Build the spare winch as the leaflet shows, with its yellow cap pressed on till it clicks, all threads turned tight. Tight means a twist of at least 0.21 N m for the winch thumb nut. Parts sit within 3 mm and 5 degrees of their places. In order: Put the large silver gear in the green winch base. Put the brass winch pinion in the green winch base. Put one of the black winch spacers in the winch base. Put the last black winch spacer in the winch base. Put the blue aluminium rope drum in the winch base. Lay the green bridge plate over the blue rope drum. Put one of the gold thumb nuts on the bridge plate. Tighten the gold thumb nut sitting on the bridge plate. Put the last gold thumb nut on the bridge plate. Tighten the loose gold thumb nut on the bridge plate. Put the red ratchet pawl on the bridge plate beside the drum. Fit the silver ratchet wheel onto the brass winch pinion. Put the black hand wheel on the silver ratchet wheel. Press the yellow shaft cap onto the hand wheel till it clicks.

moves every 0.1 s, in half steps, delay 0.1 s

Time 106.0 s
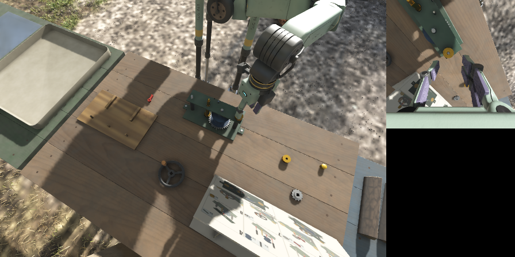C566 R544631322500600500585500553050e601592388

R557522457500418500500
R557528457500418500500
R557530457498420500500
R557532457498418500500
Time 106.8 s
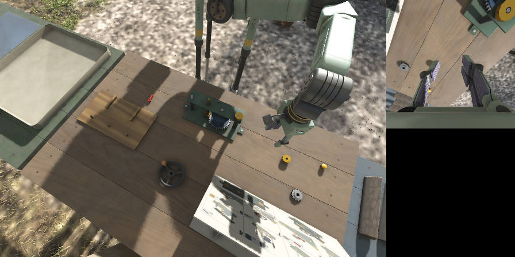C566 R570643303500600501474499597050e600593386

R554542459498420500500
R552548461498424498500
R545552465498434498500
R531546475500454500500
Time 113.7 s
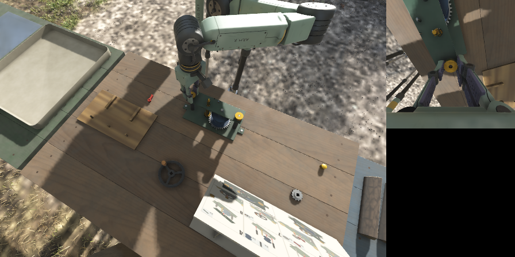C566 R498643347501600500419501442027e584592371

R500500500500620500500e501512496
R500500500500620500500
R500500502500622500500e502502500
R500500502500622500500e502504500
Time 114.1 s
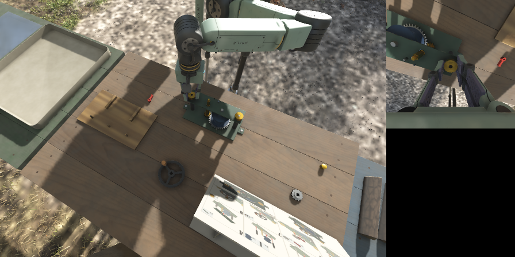C566 R498643347501600500403501525027e584597369

R500500502500622500500e503492505
R502500500500620500500e502504500
R502500500500618500500e503492505
R502500500500618500500
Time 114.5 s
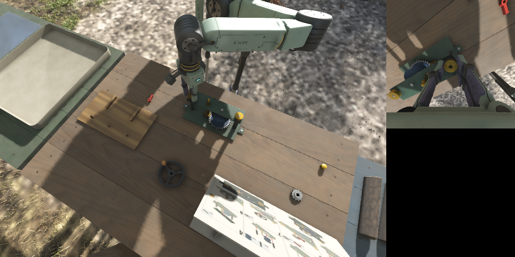C566 R498643348500600500468500595027e584596369

R502500500500620500500e502498502
R502500500500622498500e500500500
R502500498500620500500e500508498
R502500498500622500500e500502500
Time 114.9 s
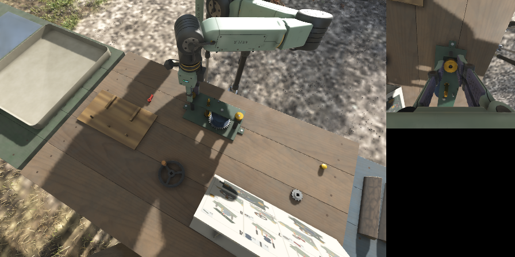C566 R498643348500600500543500590027e585596369

R502500498500620500500e500500500
R502500498500620498500e500492502
R502500498498622500500
R503500496498622500500e500496502
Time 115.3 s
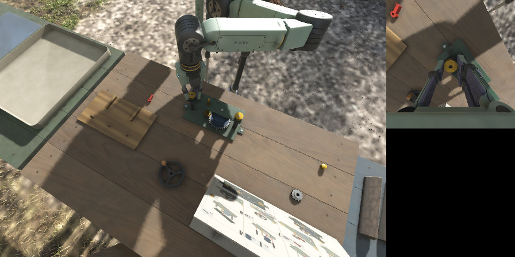C566 R498643348499600500599501513027e585598369

R501500496498620500500
R501500496498618500500e502494502
R501500496500610500500e498496500
R501500496498570500500
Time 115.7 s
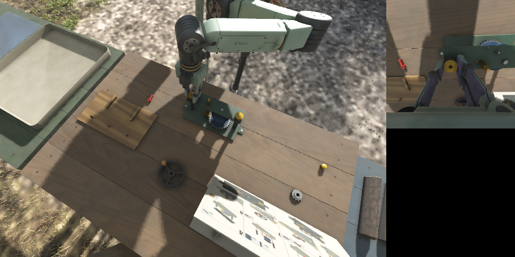C566 R498643348500600501575501434027e585597369

R500500498498530500500
hold
hold
R498500498500498500511
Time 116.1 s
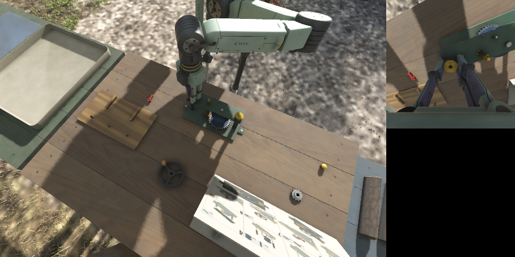C566 R498643348500600500566501425027e585598369

hold
hold
hold
R502500500498492500500
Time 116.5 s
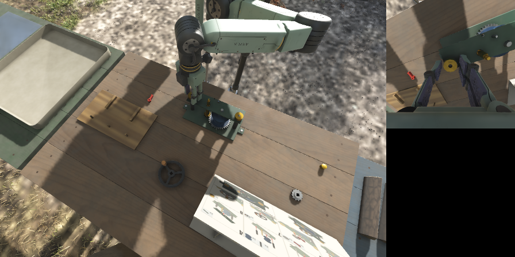C566 R498643347500600501566501425038e584598369

R500500500500454500500
R500500500500414500500
R500498500500392500500e501452518
R500498500500390500500
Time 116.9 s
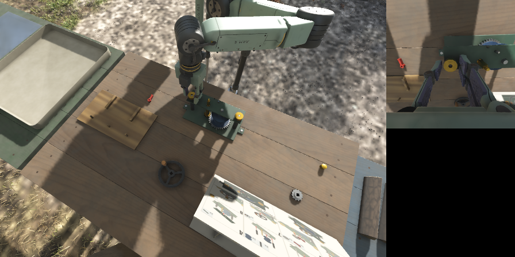C566 R498643347500600500595500468038e585592371

R500498500500386500500
R500500500500386500500e499484506
R500500500500388500500
R500500500500390502500e502508498
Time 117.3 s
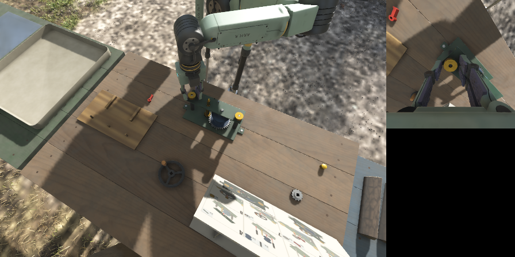C566 R498643348500600500592500539038e584587373

R500500500500388502500
R500502500500388500500e499508496
R500500498500386500500e498498500
R500500500500390500500e499508496
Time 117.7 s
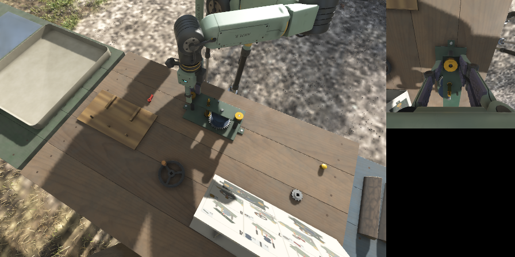C566 R498643347500600500525500597038e584587373

R502500500500388500500e500496502
R500500500500388500500e500506498
R500500500500388500500e500496502
R500500500500388500500e500504498
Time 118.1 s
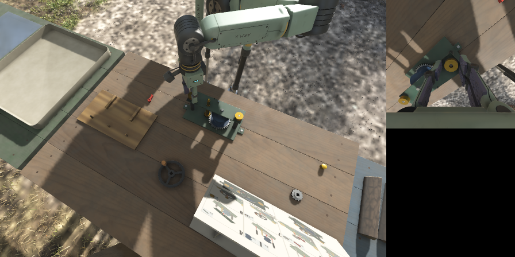C566 R498643347500600500446500584038e584587373

R500500500500388500500e500494502
R500500500500390500500e500504498
R500500500500388500500e500496502
R500500500500388500500e500498500
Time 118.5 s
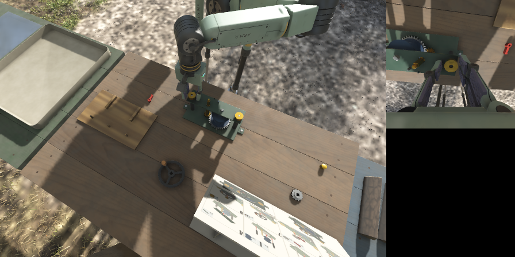C566 R498643347500600500402500519038e584587373

R500500500500386500500e500494502
R498500500500388500500e498502498
R500500500500388500500e500500500
R500500500500390500500e502502500
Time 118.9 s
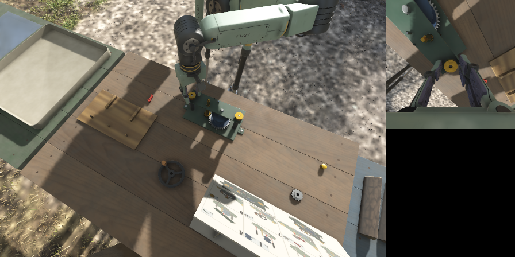C566 R498643347500600500419500441038e584586373

R500500500500388500500e502498502
R500500500500394500500
R500498500500432500500
hold
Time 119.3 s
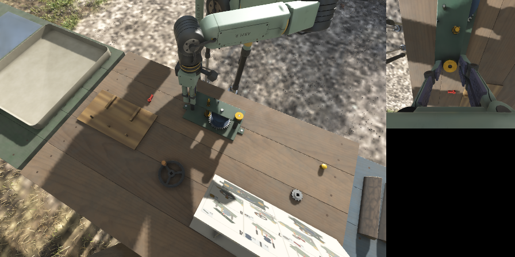C566 R498643347500600500476500403038e584583374

hold
R500502500500500500500
hold
R500500500
R500500500500500500462
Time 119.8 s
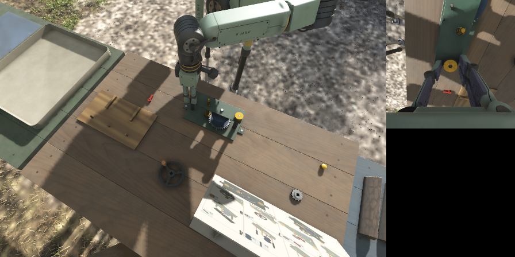C566 R498643348500600500477500403038e584583375

hold
R500500500
hold
hold
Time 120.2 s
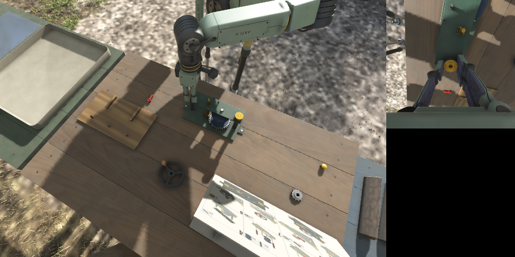C566 R498643348500600500478500403028e584583375

hold
R500500498500508500500
R500500500500550500500e502526488
R500500500500594500500
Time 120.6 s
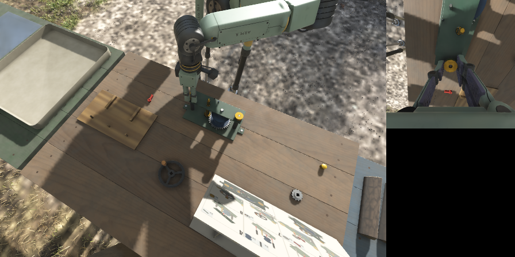C566 R498643348500600500464500407027e584585374

R500500500500616500500
R500500500500620500500
R500500500500622500500e500554480
R500500500500620500500e500528490
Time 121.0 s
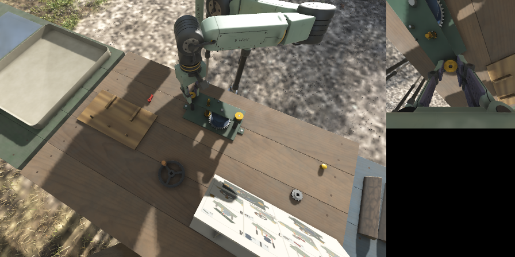C566 R498643348500600500406500466027e584595370

R500500500500620500500e500506498
R500500500500622500500e500506498
R500500500500622500500e500500500
R500500500500622500500
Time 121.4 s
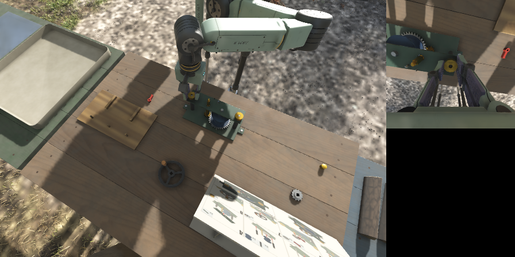C566 R498643348500600500414500552027e584596369

R500500500500620500500e504496503
R502500500500620500500
R502500500500620500500e501492504
R502500498500618500500
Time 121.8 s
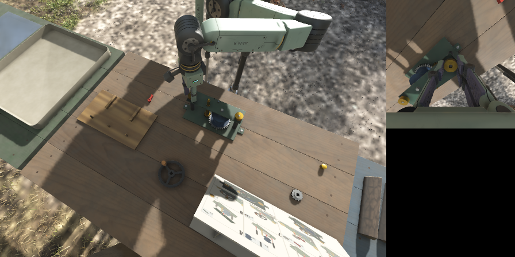C566 R498643348500600500485500599027e584597369

R502500498500618500500e502496502
R500500498500622500500e500498500
R500500498498620500500e500498500
R500500498500622500500e500500500
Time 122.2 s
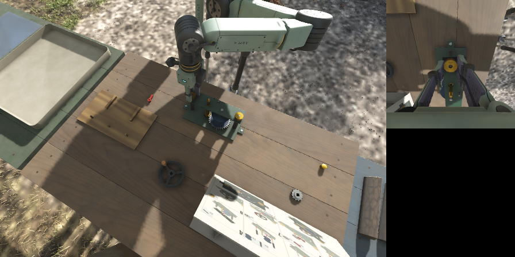C566 R498643348500600500557500582027e584597369

R500500498500622500500e500500500
R500500498498620500500e502496502
R500500498498620500500e500506498
R500500498500622500500e504496503
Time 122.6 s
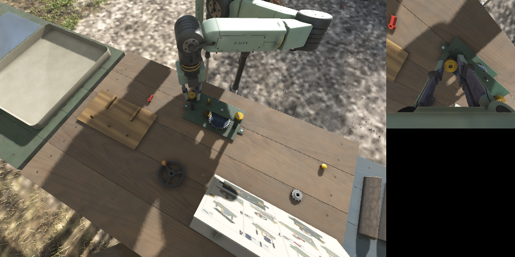C566 R498643348500600500600500496027e584597369

R500500498500620500500
R500500498498610500500
R500500498500572500500
R500500498500528502500
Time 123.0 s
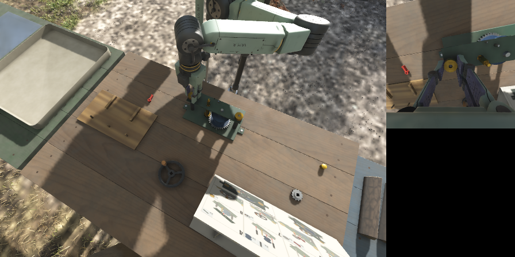C566 R498643348500600501571500430027e584601368

hold
hold
R500500498500500500511
hold
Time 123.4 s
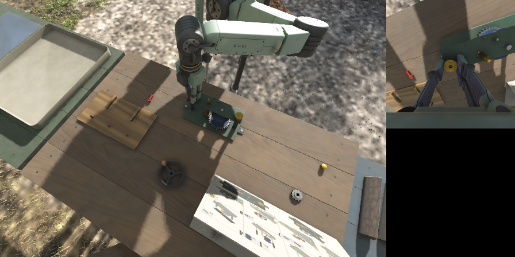C566 R498643348500600500569500428027e584601368

hold
hold
R500500500500490500500
R500500500500452500500
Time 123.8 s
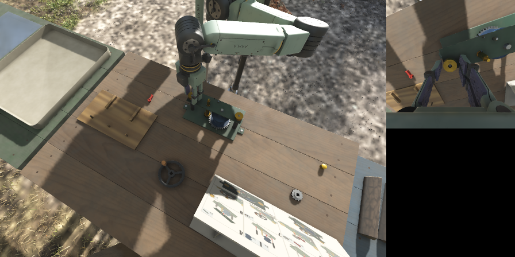C566 R498643347500600500571500430038e584601368

R500500500500410500500e504462513
R500500500500388500500
R500500502500384500500
R500500500500382500500
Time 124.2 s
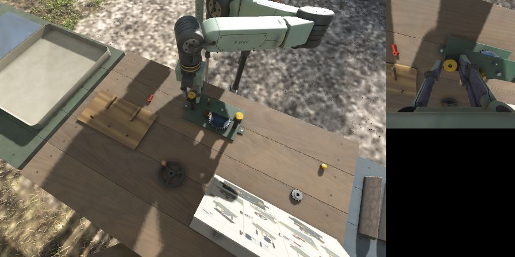C566 R498643347500600500600500497038e585593371

R500500500500384500500
R500498500500382500500e502474513
R500500500500384500500e501484508
R500500500500382500500e502502500
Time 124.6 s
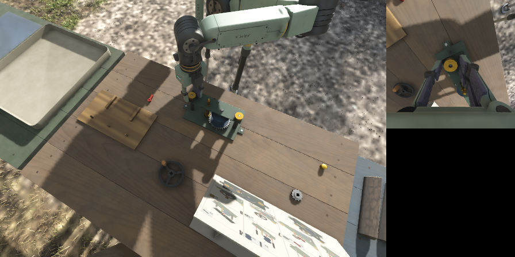C566 R498643348500600500569500572038e584586373

R500500500500382500500e502498502
R500500500500384500500e500504498
R500500500498384500500e498498500
R498500500498386500500e501508496
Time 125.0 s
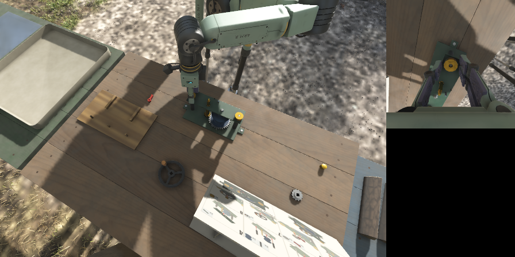C566 R498643347500600500501500600038e584587373

R500500500500382500500e500496502
R500500500500382502500e502504500
R500500500500384500500e502494502
R500500500500382500500e500504498
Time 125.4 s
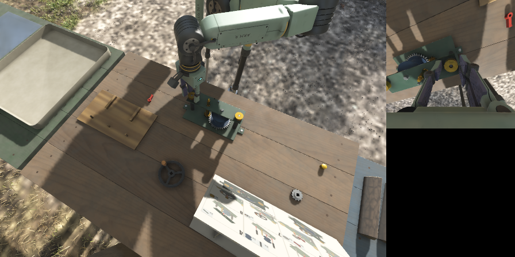C566 R498643348500600500419500558038e584587373

R500500500500382500500e500494502
R500500500500384500500e500504498
R500498500500384500500e498494502
R500500500500384500500e502502500
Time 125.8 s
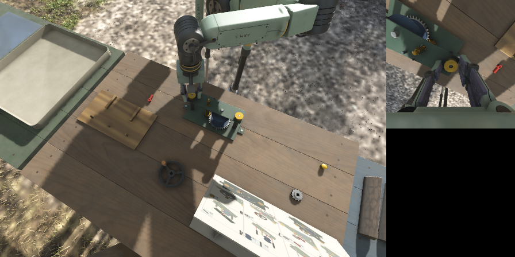C566 R498643347500600500403500477038e584586373

R500500500500382500500e502502500
R500500500500384500500e499508496
R500500500500390500500
R500500500500428500500
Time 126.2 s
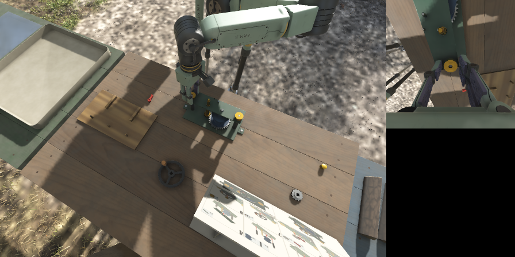C566 R498643347500600500445500417038e584587373

hold
hold
hold
R500500500500500500462
hold
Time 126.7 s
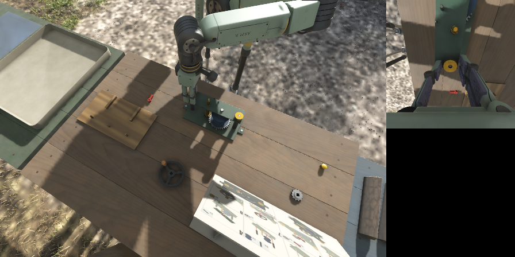C566 R498643347500600500463500407038e584584374

hold
hold
hold
hold
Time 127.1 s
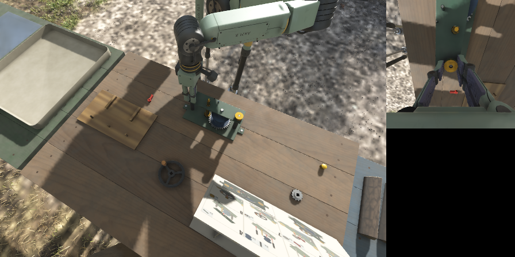C566 R498643348500600500463501407028e584584374

hold
hold
R498500498500526502500
R498500498500574502500e505540485
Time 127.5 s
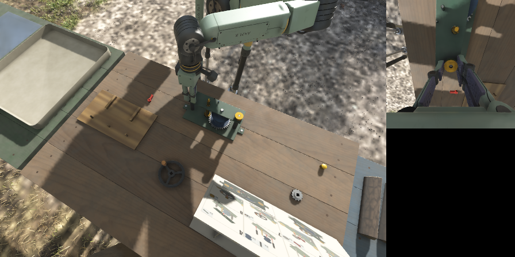C566 R498643348500600501463501407027e584584374

R498500498500610500500
R498500498500618500500
R498500498500620502500
R498500500500620502500e500536488
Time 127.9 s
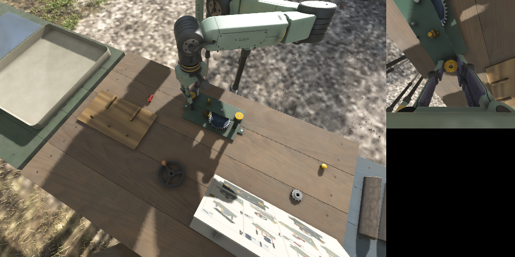C566 R498643348501600501408501460027e584595370

R498502500500622502500e501514496
R500502500500624502500
R500502500500620500500e502502500
R500502500500622500500e500500500
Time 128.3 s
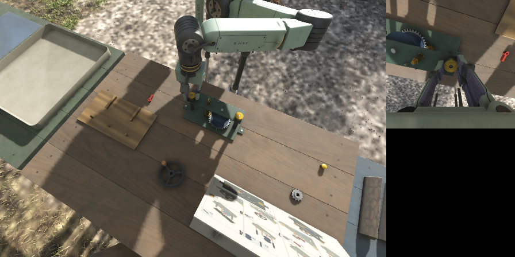C566 R498643347500600500411500545027e584597369

R500502500500622500500e501490504
R500502500500620500500
R500502500500618500500e502498502
R502502500500622500500e500502500
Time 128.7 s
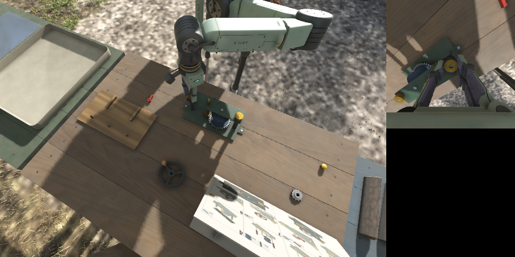C566 R498643347500600500467500595027e584597369

R502502500500620500500e498500500
R502502500500620498500e500500500
R502502500500620498500e498504498
R502502498500620498500e500498500
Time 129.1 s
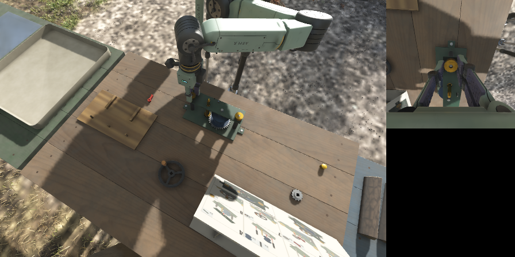C566 R498643348500600500562500579027e584597369

R502502498500620500500e500500500
R502502498500620500500e502496502
R502502498498620500500e498508498
R502502498498622500500e502496502
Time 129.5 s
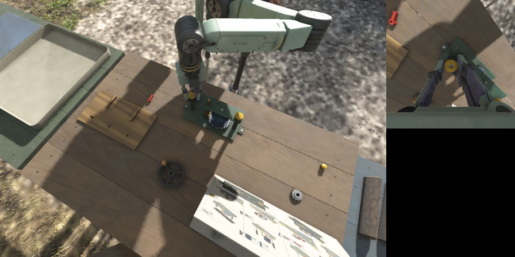C566 R498643348500600500599500514027e584597369

R502502498498620500500e500502500
R503502496500618500500
R501502496500596500500
R501502496498548500500
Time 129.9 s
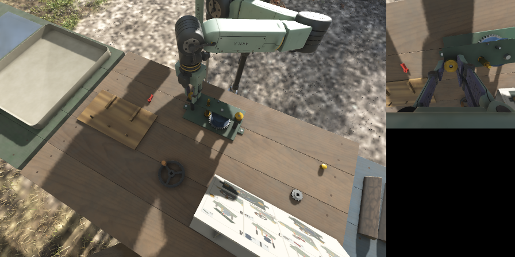C566 R498643348499600500574501433027e584599368

hold
hold
R501500496498500500511
hold
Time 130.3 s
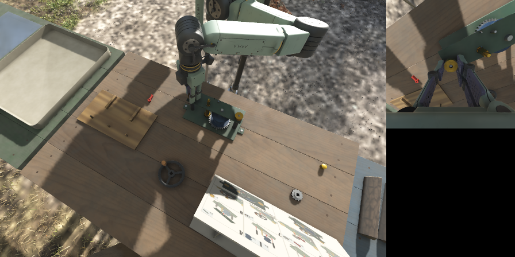C566 R498643348500600500558501418027e584601368

hold
R500500500500498500500
R500500502500490500500
R500500500500450500500
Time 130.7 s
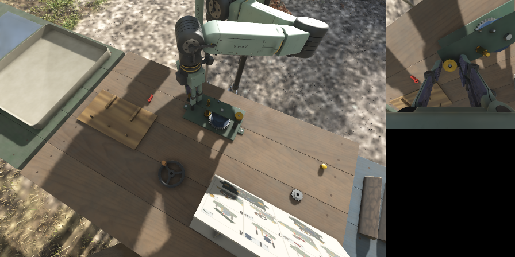C566 R498643347500600500558500419038e584601368

R500500500500408500500
R500500500500384500500
R500500500500382500500e503450519
R500500500500382500500
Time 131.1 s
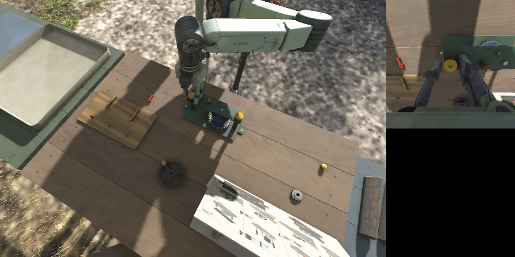C566 R498644347500600500596500472038e585593370

R502500500500380500500
R500500500500382502500e500472512
R500500500500382502500e501488506
R500500500500382500500e500506498
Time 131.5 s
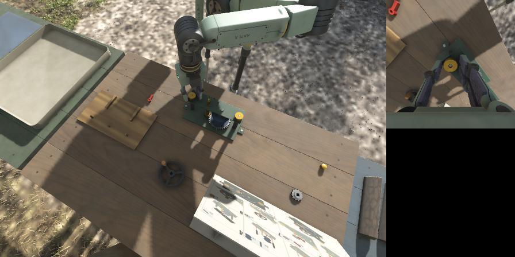C566 R498644347500600500584500555038e585586373

R500500500500380500500e500500500
R498500500500382500500e500504498
R500498500500380500500e500494502
R500500500500380502500e502502500
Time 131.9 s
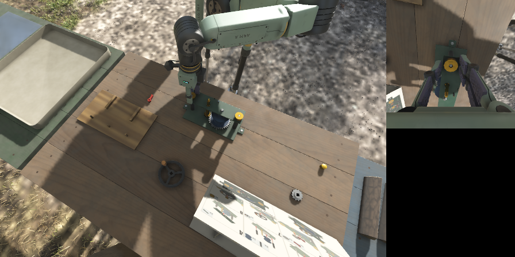C566 R498644348500600500511500599038e584587373

R500500500500382500500e504496503
R500500500500380500500e501508496
R500500500500380500500e500496502
R500500500500384500500e500504498
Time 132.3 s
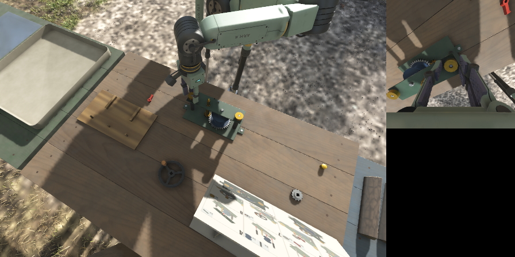C566 R498643347500600500431500573038e584587373

R500500500500378500500e500494502
R500500500500380500500e498504498
R500500500500380500500e501494504
R500500500500380500500e502502500
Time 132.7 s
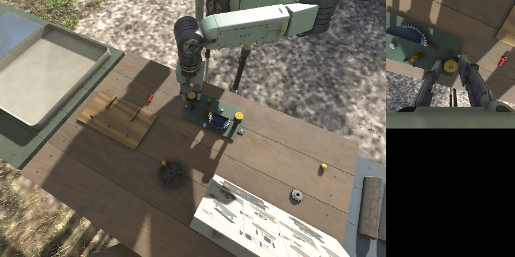C566 R498643348500600500400500494038e584586373

R500500500500382500500e502500500
R500500500500382500500e500506498
R500500500500388500500
R500500500500428500500
